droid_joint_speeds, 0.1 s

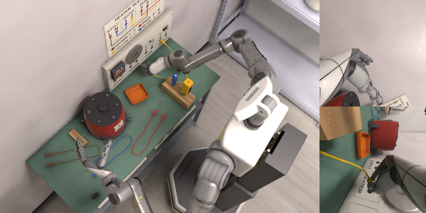R joints 41 54 -71 101 -6 -18 9, 694 -157 85, 81 -4 -58, 8 100 5, 0, tips 17 39 134, 17 61 135, 7 48 68, -11 46 60. L joints -16 59 21 135 40 -18 125, 527 416 447, 57 -81 15, -82 -57 3, 104, tips 9 10 133, 25 -112 135, 7 -113 135, -11 -113 131. Torso joints 773. Base. Camera 135 641 1755, 19 -36 -92, -81 -58 6

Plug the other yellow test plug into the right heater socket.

[0.05, -0.07, 0.00, -0.11, 0.05, -0.03, 0.01, 1.00, 0.000, 0.000, 0.000, 0.000, 0.000, 0.000, 0.000, 0.000, 0.000, 0.000, 0.000, 0.000, 0.00, 0.00, 0.01, 0.01, 0.00, 0.00, 0.00, 0.00, 0.000, 0.000, 0.000, 0.000, 0.000, 0.000, 0.000, 0.000, 0.000, 0.000, 0.000, 0.000, 0.000, 0.000, 0.000, 0.00]
